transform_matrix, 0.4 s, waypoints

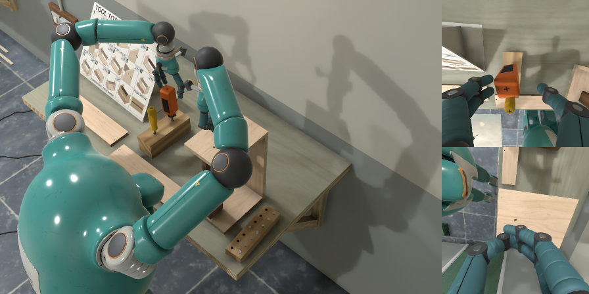R 373 5 418, 0 0 -100, 89 45 0, 0, tips 0 2 137, 12 -11 141, -12 -8 141. L 418 382 235, 1 0 -100, 26 -96 1, 73, tips 0 46 146, 12 -44 146, -12 -44 146. Base. Camera -128 -983 1605, 31 58 -76, 87 -50 -3
right matrix: -0.450 0.893 0.000 0.373 0.893 0.450 -0.001 0.005 -0.001 0.000 -1.000 0.418; gripper: 0.000; thumb: 0.000 0.002 0.137; index: 0.012 -0.011 0.141; middle: -0.012 -0.008 0.141
left matrix: 0.965 0.264 0.008 0.418 0.264 -0.965 -0.005 0.382 0.007 0.007 -1.000 0.235; gripper: 0.073; thumb: 0.000 0.046 0.146; index: 0.012 -0.044 0.146; middle: -0.012 -0.044 0.146
base: 0.000 0.000 0.000

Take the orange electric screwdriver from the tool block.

right matrix: -0.450 0.893 0.000 0.373 0.893 0.450 -0.001 0.005 -0.001 -0.001 -1.000 0.418; thumb: 0.000 -0.009 0.140; index: 0.012 0.005 0.148; middle: -0.012 0.006 0.148
left matrix: 0.871 0.491 0.008 0.411 0.491 -0.871 -0.003 0.394 0.006 0.006 -1.000 0.174; index: 0.012 -0.045 0.147
